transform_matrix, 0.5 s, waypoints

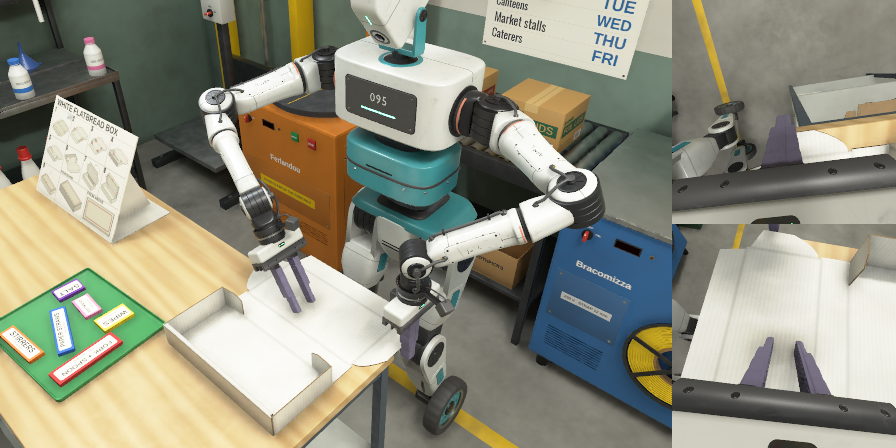R 453 31 839, 1 51 -86, 100 -2 0, 35. L 405 298 828, -1 0 -100, 100 -3 -1, 0. Base. Camera 1119 746 1784, -60 -54 -59, -66 75 -2
right matrix: 0.021 1.000 0.009 0.453 0.859 -0.022 0.511 0.031 0.511 -0.003 -0.859 0.839; gripper: 0.035
left matrix: 0.026 1.000 -0.006 0.405 1.000 -0.026 -0.003 0.298 -0.003 -0.006 -1.000 0.828; gripper: 0.000
base: 0.000 0.000 0.000

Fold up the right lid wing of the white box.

right matrix: 0.025 1.000 -0.003 0.450 0.866 -0.020 0.499 0.028 0.499 -0.015 -0.867 0.825
left matrix: 0.023 1.000 -0.002 0.406 1.000 -0.023 0.003 0.280 0.003 -0.002 -1.000 0.844
